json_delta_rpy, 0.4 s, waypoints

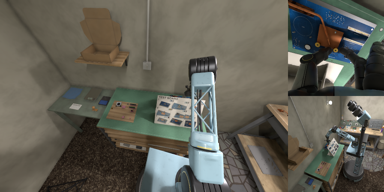R 817 -65 887, 0 1 -100, 37 -93 0, 22, tips 0 -24 176, 30 114 166, 0 21 178, -30 119 162. Base. Head 15 48. Camera 17 224 1742, 65 17 -74, 26 -97 0

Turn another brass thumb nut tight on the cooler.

{"arm": {"position": {"x": -0.3, "y": -0.1, "z": 4.8}, "rotation": {"roll": -0.1, "pitch": 0.1, "yaw": 43.8}, "thumb": {"thumb_x": 0.0, "thumb_y": -0.2, "thumb_z": -0.1}, "index": {"index_x": 0.0, "index_y": 5.6, "index_z": -4.4}, "middle": {"middle_x": 0.0, "middle_y": -0.1, "middle_z": -0.1}, "ring": {"ring_x": 0.0, "ring_y": 5.0, "ring_z": -4.5}}, "base": {"forward": 0.4, "left": 0.0, "turn_left": 0.1}}
